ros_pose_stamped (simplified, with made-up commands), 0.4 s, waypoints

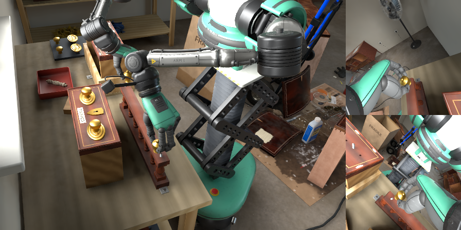R 438 -50 165, 0 2 -100, -100 -5 0, 21, tips 16 29 124, 24 67 126, 6 64 125, -10 43 56, -22 42 50. L 520 279 165, 1 0 -100, 10 -100 0, 22, tips 16 -29 123, 23 -66 124, 6 -66 125, -10 -42 56, -22 -42 51. Camera 838 775 773, -45 -61 -65, -83 55 6
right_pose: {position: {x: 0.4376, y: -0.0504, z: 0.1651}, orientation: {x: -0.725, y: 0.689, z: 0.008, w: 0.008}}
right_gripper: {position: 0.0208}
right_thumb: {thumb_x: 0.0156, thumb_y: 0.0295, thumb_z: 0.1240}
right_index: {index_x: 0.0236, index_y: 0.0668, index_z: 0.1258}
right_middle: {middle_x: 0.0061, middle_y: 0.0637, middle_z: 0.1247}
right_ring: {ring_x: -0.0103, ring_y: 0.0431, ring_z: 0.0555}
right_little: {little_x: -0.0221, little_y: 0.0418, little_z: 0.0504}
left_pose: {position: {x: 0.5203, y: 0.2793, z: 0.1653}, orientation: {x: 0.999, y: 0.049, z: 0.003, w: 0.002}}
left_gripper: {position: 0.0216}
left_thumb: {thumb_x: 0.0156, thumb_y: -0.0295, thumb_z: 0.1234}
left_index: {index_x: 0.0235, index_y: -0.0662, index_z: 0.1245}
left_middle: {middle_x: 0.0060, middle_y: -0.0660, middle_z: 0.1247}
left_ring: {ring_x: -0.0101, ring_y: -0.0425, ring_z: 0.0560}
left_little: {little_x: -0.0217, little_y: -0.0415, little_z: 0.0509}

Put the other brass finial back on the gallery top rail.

right_pose: {position: {x: 0.4444, y: -0.0576, z: 0.1665}, orientation: {x: -0.844, y: 0.536, z: 0.001, w: 0.004}}
right_gripper: {position: 0.0058}
right_thumb: {thumb_x: 0.0175, thumb_y: 0.0490, thumb_z: 0.1180}
right_index: {index_x: 0.0223, index_y: 0.0553, index_z: 0.1225}
right_middle: {middle_x: 0.0059, middle_y: 0.0567, middle_z: 0.1218}
right_ring: {ring_x: -0.0101, ring_y: 0.0425, ring_z: 0.0557}
right_little: {little_x: -0.0214, little_y: 0.0410, little_z: 0.0509}
left_pose: {position: {x: 0.5104, y: 0.2816, z: 0.1657}, orientation: {x: 0.991, y: 0.136, z: 0.001, w: -0.002}}
left_gripper: {position: 0.0068}
left_thumb: {thumb_x: 0.0166, thumb_y: -0.0465, thumb_z: 0.1183}
left_index: {index_x: 0.0224, index_y: -0.0581, index_z: 0.1224}
left_middle: {middle_x: 0.0054, middle_y: -0.0567, middle_z: 0.1205}
left_ring: {ring_x: -0.0104, ring_y: -0.0424, ring_z: 0.0560}
left_little: {little_x: -0.0213, little_y: -0.0415, little_z: 0.0509}
